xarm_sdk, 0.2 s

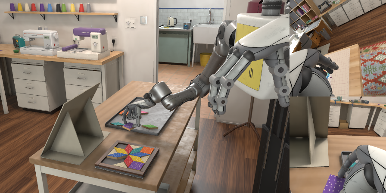R 548 -269 53, 36 29 -89, 63 -78 0, 26, tips 15 21 123, 17 78 124, 7 48 69, -11 45 62. L 404 541 481, 0 0 -100, -100 0 0, 104, tips 9 10 133, 25 -112 135, 7 -113 135, -11 -113 131. Base. Camera 645 952 651, -13 -93 -35, -99 14 0
right.set_servo_cartesian([547.8, -268.6, 52.6, 179.8, -27.7, 39.3])
right.set_gripper_position(212)
right.move_thumb(14.7, 20.7, 122.5)
right.move_index(17.1, 77.6, 123.8)
right.move_middle(7.0, 48.0, 69.4)
right.move_ring(-10.6, 45.3, 62.1)
left.set_servo_cartesian([404.4, 541.2, 481.2, 179.9, -0.1, -90.0])
left.set_gripper_position(850)
left.move_thumb(8.8, 9.9, 133.1)
left.move_index(24.9, -112.5, 134.8)
left.move_middle(6.5, -112.6, 135.3)
left.move_ring(-11.4, -113.2, 131.3)
base.move(0.0, 0.0, 0.0)

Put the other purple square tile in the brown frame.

right.set_servo_cartesian([566.0, -218.2, 53.0, 180.2, -28.0, 47.1])
right.set_gripper_position(85)
right.move_thumb(15.7, 25.6, 121.6)
right.move_index(17.9, 71.9, 122.4)
right.move_middle(7.0, 48.1, 70.1)
right.move_ring(-10.6, 44.5, 62.7)
left.set_servo_cartesian([404.3, 541.1, 481.2, 179.9, 0.0, -90.0])
